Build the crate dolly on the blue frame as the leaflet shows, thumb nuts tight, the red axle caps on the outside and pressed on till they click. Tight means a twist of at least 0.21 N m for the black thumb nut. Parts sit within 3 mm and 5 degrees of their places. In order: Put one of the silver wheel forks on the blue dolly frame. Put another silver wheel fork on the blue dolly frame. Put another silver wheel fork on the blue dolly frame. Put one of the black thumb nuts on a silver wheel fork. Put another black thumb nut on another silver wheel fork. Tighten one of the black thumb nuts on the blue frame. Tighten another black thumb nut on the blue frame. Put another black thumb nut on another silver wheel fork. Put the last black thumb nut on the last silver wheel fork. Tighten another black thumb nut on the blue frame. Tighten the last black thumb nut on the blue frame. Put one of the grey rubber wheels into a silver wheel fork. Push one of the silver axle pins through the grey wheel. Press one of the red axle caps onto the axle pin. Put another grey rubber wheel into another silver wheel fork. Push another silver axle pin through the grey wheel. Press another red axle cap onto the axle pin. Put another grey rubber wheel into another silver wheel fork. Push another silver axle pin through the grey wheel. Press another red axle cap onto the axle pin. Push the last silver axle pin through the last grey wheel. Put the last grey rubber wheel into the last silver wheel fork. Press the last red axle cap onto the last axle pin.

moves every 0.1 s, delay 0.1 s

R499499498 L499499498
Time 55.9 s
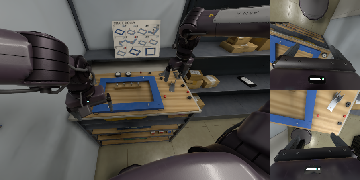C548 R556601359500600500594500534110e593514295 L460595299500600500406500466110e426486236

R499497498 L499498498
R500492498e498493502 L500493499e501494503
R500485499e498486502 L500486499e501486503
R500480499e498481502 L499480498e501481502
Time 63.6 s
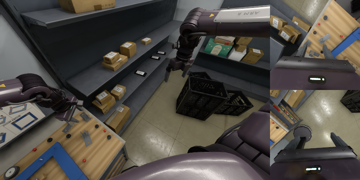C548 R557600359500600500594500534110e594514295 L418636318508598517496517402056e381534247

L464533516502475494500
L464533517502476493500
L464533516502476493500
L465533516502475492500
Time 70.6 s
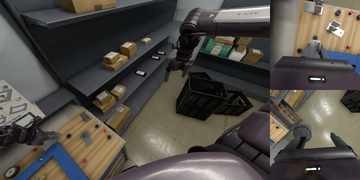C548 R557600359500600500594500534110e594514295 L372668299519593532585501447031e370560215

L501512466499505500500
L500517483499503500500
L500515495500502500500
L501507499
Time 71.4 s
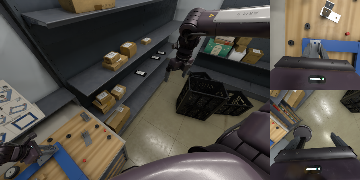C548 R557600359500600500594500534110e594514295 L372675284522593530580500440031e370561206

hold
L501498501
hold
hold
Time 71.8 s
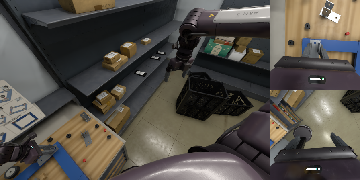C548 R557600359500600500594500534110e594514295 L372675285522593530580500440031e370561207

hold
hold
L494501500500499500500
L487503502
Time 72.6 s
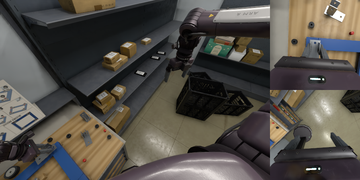C548 R557600359500600500594500534110e594514295 L366677286522593530581500441031e370562210

L495501500
L498501500
L500502500
L501502499
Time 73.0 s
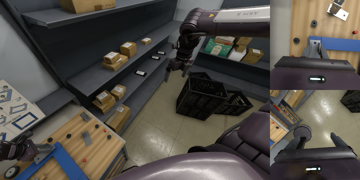C548 R557600359500600500594500534110e594514295 L363678287522593531581500442031e370563212

L501503499
L501504499
L501503499
L501501499
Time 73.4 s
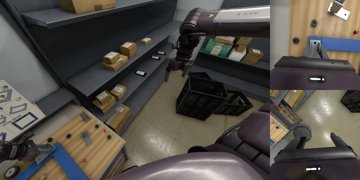C548 R557600359500600500594500534110e594514295 L364680287522593530581500442031e370564213

hold
hold
hold
L501502499
L501506499
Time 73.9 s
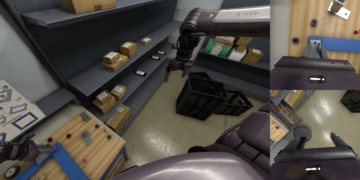C548 R557600359500600500594500534110e594514295 L364681287522593530581500442031e370564214

L501507499
L500505499
L500503499
L501503499
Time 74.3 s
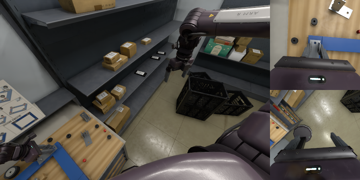C548 R557600359500600500594500534110e594514295 L364684287522593530581500442031e370565215

hold
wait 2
L501500499500500500525
hold
hold
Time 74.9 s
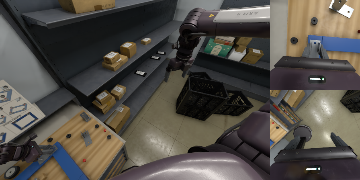C548 R557600359500600500594500534110e594514295 L363685287522593530581500442031e370566216

hold
hold
hold
L500497499
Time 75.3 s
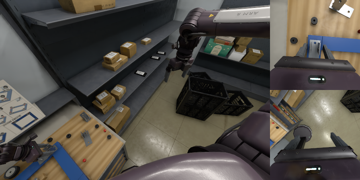C548 R557600359500600500594500534110e594514295 L364685287522593530581500442056e370566216

L500491499
L501482499500499500500
L502473500500497500500
L504469504499493500500
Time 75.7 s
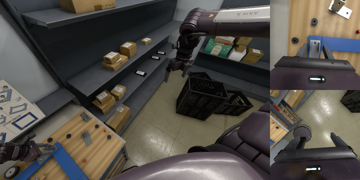C548 R557600359500600500594500534110e594514295 L364682287522593530581500442056e370564214

L511476517496483501500
L518486530494475501500
L523494538495472501500
L525498540496472501500e503505537
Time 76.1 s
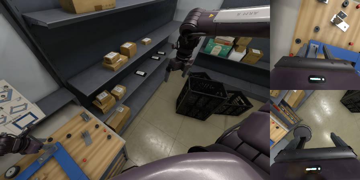C548 R557600359500600500594500534110e594514296 L368672295514594530593498463056e369562214

L526499540497472501500e505504542
L525499540498472502500
L525498539499473502500
L526498540500473502500
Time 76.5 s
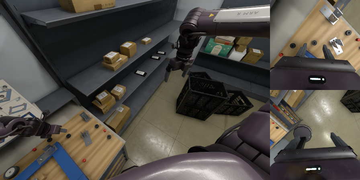C548 R557600359500600500594500534110e594514295 L378671312499596528600500505056e371563229

L525499540501472502500
L525500540502472502500
L524501540503472502500
L523504538504472503500
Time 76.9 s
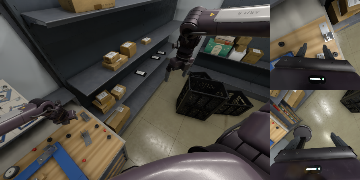C548 R557600359500600500594500534110e594514295 L389671331485595526589502546056e380568249

L519508531505474503500
L515513521505478502500
L507517510503486502500
L502516502502494501500
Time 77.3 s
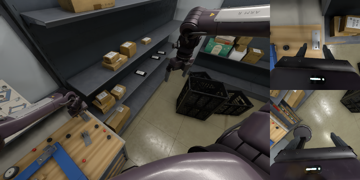C548 R557600358500600500594500534110e594514294 L397675344472593523565501576056e394576264

L499509499501498500500
L499503498
hold
hold
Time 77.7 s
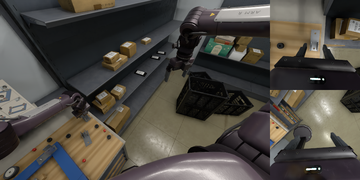C548 R557600358500600500594500534110e594514294 L398679346470593522560500580056e398579267

hold
hold
L498499498
L498499497
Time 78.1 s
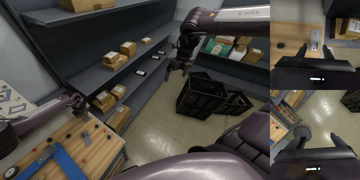C548 R557600358500600500594500534110e594514294 L398679346470593522560500580056e398579267

hold
hold
hold
L500506499
